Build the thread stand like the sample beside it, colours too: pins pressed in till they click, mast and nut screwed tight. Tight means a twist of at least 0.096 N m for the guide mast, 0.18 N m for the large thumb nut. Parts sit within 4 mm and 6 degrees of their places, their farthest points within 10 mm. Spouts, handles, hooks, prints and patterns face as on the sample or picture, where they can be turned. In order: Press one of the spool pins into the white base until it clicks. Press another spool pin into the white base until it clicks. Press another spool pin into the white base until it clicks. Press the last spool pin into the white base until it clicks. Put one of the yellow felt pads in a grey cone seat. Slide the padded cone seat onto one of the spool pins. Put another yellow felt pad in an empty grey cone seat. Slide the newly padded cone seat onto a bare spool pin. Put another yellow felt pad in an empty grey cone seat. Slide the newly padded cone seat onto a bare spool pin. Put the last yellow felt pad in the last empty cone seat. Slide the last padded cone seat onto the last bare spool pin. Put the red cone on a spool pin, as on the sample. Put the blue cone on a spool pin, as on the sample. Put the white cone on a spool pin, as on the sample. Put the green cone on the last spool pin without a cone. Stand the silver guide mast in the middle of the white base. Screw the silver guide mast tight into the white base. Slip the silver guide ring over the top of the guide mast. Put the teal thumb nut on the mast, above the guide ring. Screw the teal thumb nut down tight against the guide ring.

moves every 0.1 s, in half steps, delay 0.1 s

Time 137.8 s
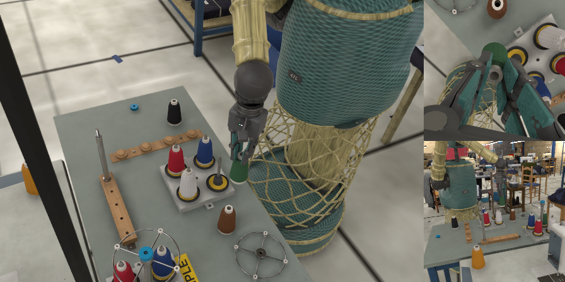C545 R530682430500600500413500550018e523563534

R474460522e490488534
R487482509501500502500e496494515
R497494502
hold
hold
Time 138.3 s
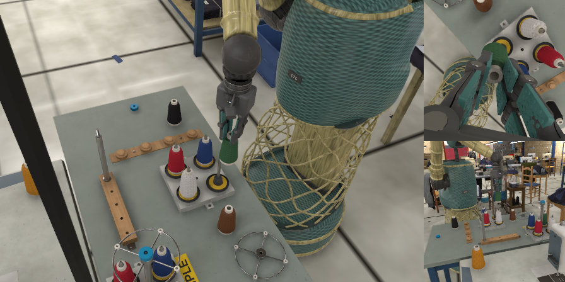C545 R525675434499600500413499550018e522561539

R490500510
R481504521
R477514526
R478524524
R488530514
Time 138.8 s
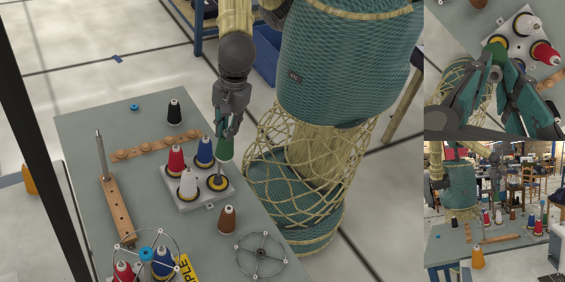C545 R521677438499600500413499550018e519561542

R498532504
R501546502
R500562500e486520473
R498578501
R498584501
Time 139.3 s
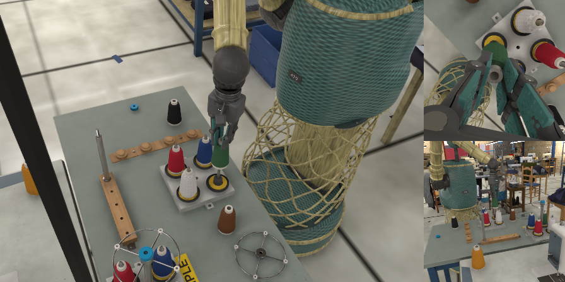C545 R520690439499600500413499550018e517565536

R501576502
R501560502
R501540502
R501522502
R500508500
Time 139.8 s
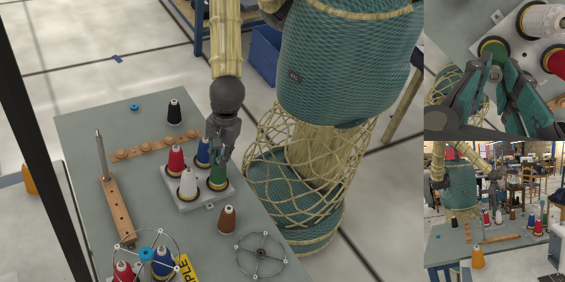C545 R520707440499600500413499550018e516570529

R500502500
hold
hold
R500502500500502500527
hold
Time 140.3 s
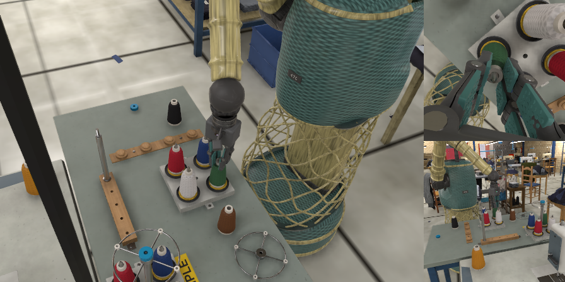C545 R520708440500600500413500550018e516570529

R500502500500500500500
hold
hold
hold
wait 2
R503488500
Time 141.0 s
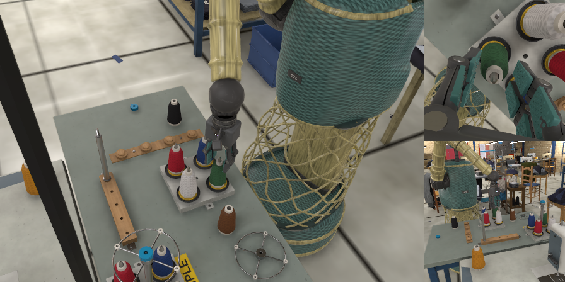C545 R520708440500600500413500550045e516570528

R497472500
R478450501e486490532
R454436501
R431434503
R416440504502500499495
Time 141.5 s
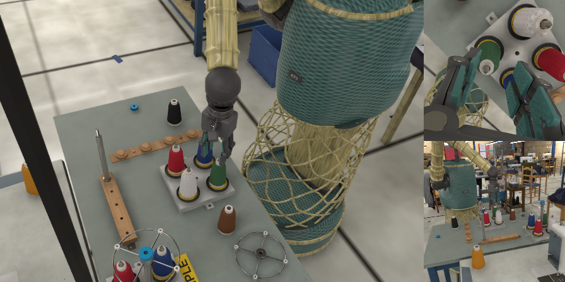C545 R513696440500600500413500550045e512567537

R408446502
R405452502
R404456503e462512530
R401460503500500503500e462516525
R398464502
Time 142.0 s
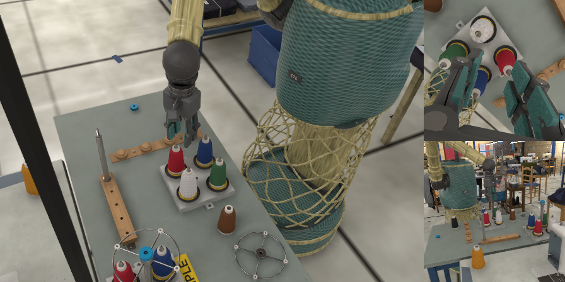C545 R488683441500600501413500550040e501570546

R398466502
R399468504
R399472504
R396478503e462532505
R395482502
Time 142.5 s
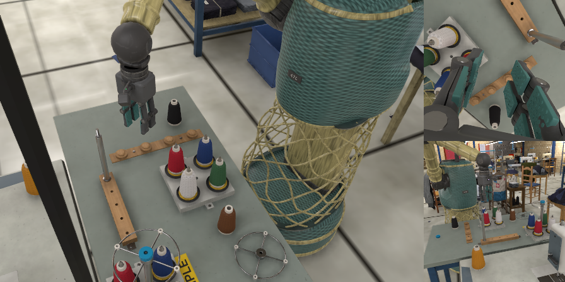C545 R460674441500600501413500550040e492577549

R398494502
R408504502
R437518501
R467524502
R490516500
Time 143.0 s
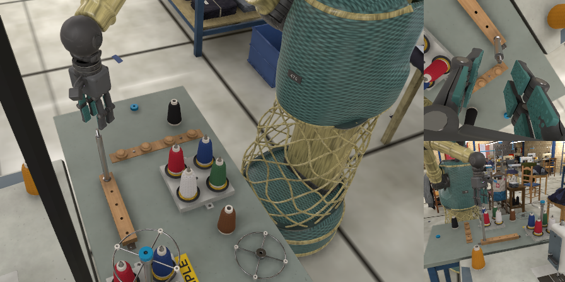C545 R437675442500600501414500550040e484585547

hold
hold
hold
R502518499
R503538498
